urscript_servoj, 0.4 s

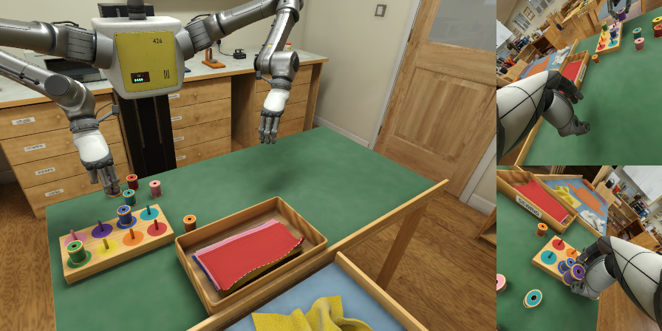R joints 96 76 -104 114 -120 49 -106, 588 -273 891, 0 -1 -100, 100 0 0, 23, tips 15 29 134, 27 71 135, 7 66 134, -11 47 60. L joints 110 71 -123 118 92 -19 15, 628 217 937, 0 0 -100, -64 77 0, 50, tips 13 -18 134, 25 -84 135, 7 -83 135, -11 -84 131. Torso joints 645. Base. Camera 1289 -303 1360, -69 47 -55, 54 84 4
servoj([1.6747, 1.3301, -1.8221, 1.9966, -2.0881, 0.8584, -1.8575]) # right
rq_move(198) # right
set_thumb([0.015, 0.029, 0.134]) # right
set_index([0.027, 0.071, 0.135]) # right
set_middle([0.007, 0.066, 0.134]) # right
set_ring([-0.011, 0.047, 0.060]) # right
servoj([1.9181, 1.2425, -2.1391, 2.0632, 1.6022, -0.3318, 0.2613]) # left
rq_move(133) # left
set_thumb([0.013, -0.018, 0.134]) # left
set_index([0.025, -0.084, 0.135]) # left
set_middle([0.007, -0.083, 0.135]) # left
set_ring([-0.011, -0.084, 0.131]) # left
set_torso([0.645])
set_base([0.000, 0.000, 0.0000])

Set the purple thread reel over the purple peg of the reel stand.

servoj([1.6500, 1.3478, -1.8415, 1.8326, -1.9832, 0.7476, -2.0534]) # right
rq_move(234) # right
set_thumb([0.016, 0.045, 0.130]) # right
set_index([0.025, 0.060, 0.132]) # right
set_middle([0.007, 0.061, 0.133]) # right
set_middle([0.007, -0.084, 0.135]) # left
set_ring([-0.011, -0.085, 0.132]) # left
set_base([0.000, 0.000, 0.0001])
